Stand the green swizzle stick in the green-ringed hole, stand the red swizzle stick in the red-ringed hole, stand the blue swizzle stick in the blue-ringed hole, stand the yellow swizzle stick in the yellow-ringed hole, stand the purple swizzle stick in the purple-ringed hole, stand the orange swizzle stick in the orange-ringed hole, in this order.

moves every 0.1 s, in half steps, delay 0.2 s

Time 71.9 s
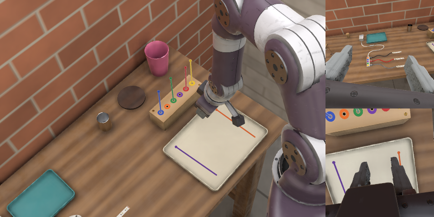C557 R517753411485595527568490572040e530631385 L489702271435529570576527559094e508620227

R491506440466498481500
R489506444468498479500
R491508446468498477500
R491510450470500475500
R491514454473500473500
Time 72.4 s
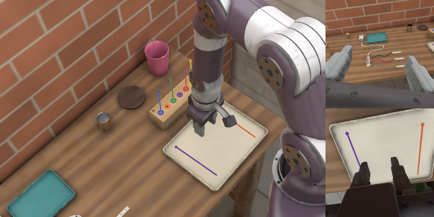C557 R515753396501600499566500575040e523630383 L489702271435529570576527559094e508620226

R491516456475498471500
R491520458477498472500
R491526462479496470500
R491532468481496472500
R494534478484498480500
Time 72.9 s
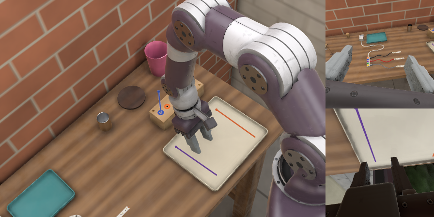C557 R512756384526594476566502576040e512638381 L489702271435529570576527559094e508620226

R498532486490500488500
R500520494496500496500
hold
hold
hold
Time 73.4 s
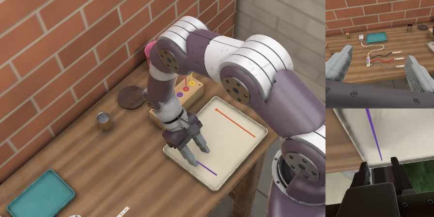C557 R511763379541584466564500577040e505652381 L489702271435529570576527559094e508620226

R502516500500500500474
R504532500
R504536500
R502530502
R502522500
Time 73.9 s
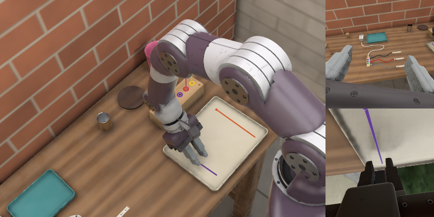C557 R511767379541584466564500577014e505655381 L489702271435529570576527559094e508620226

R502516500
hold
R500506500
hold
hold
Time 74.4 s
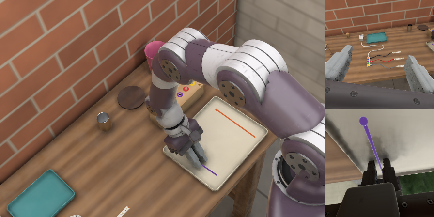C557 R511772380541585466564500577014e505660381 L489702271435529570576527559094e508620226

hold
R502500498500500500486
hold
hold
hold
hold
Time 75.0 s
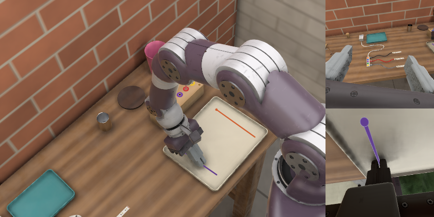C557 R511772380541585466564500577002e505660381 L489702271435529570576527559094e508620226

hold
R502480504502500504500
R502458508506500508500
R502446516512502518500
R504450522518504524500
R503456528521504528500
R503464530523502528500
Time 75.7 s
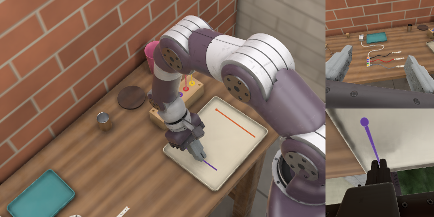C557 R511765381535589470564501576002e507650382 L489702271435529570576527559094e508620227

R501468532523502528500
R501472532523500526500
R501476536528500525500
R501478536530500523500
R499480536530502523500
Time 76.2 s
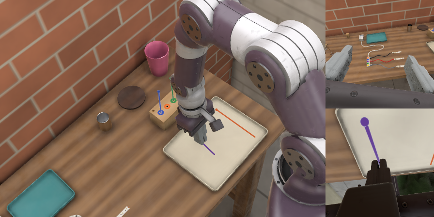C557 R512755390509599489566502575002e517632381 L489702271435529570576527559094e508620226

R497482538532502523500
R497484540532502521500
R499484542532504521500
R497486544532504523500
R493488544532504523500
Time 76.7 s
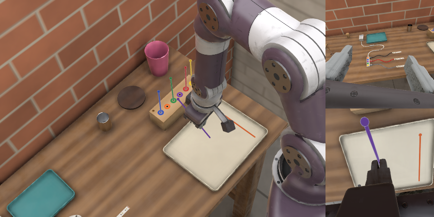C557 R511749401487597519567494574002e526626379 L489702271435529570576527559094e508620226

R493490544530504525500
R491492544527502527500
R491494544527502529500
R489496546525500529500
R485498546523498530500
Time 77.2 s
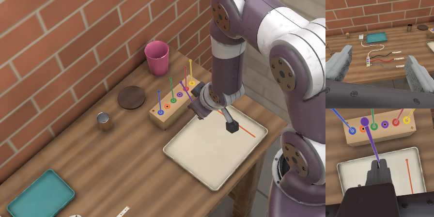C557 R509746413468584544571491570002e532631381 L489702271435529570576527559094e508620226

R483500546521496532500
R479504546519494532500
R475506544517492532500
R475508538512492522500
R479510530506494512500
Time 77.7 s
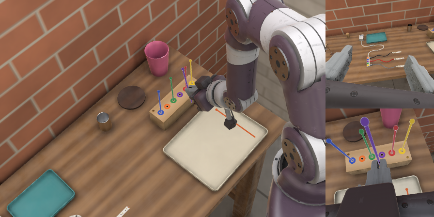C557 R504745425446562557571497571002e538644388 L489702271435529570576527559094e508620226

R488508516
hold
hold
hold
R498502500
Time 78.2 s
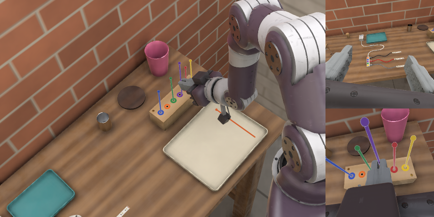C557 R501746430439555558569500573002e538648390 L489702271435529570576527559094e508620226

R496504504
R494506506
R494506506
R496508504
R496508502
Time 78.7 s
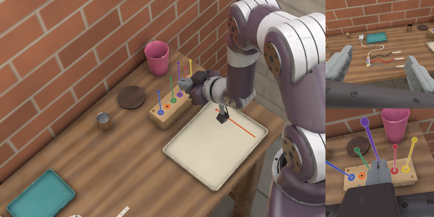C557 R499747432439555557569500573002e538648390 L489702271435529570576527559094e508620226

R498508502
R500508500
R500510498
R500510498
R500510500
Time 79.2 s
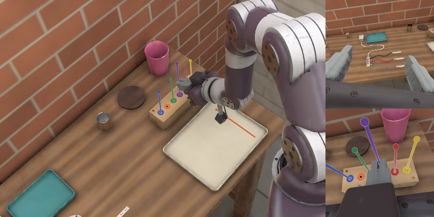C557 R499749432439555557569500573002e537650390 L489702271435529570576527559094e508620226

R502510500
R502512498
R502514498
R500514498
R500512498
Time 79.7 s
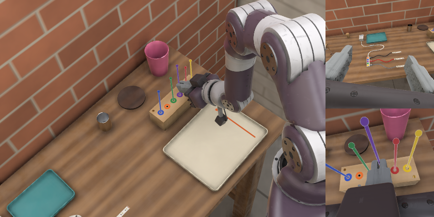C557 R499752432439555557569500573002e537653391 L489702271435529570576527559094e508620226

R500512498
R502512500
R502512500
R502512498
R500512498
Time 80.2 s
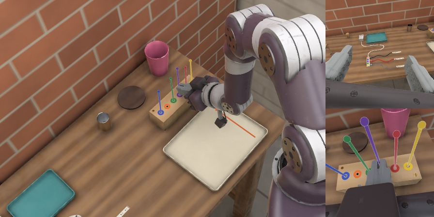C557 R499754432439555557569500573002e537655391 L489702271435529570576527559094e508620226

R500512498
R500512498
R500512498
R500512500
R502510500
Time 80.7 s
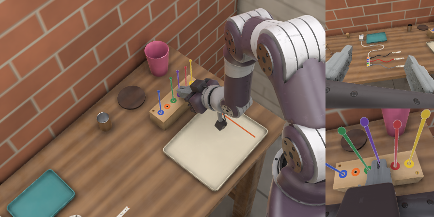C557 R499757432439555557569500573002e537658391 L489702271435529570576527559094e508620226

R502506498
hold
R500502498
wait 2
R500502500500500500515
R500502500500500500512
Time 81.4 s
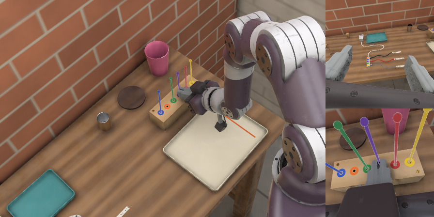C557 R499759432439555558569500573002e537660391 L489702271435529570576527559094e508620226

hold
hold
hold
hold
hold
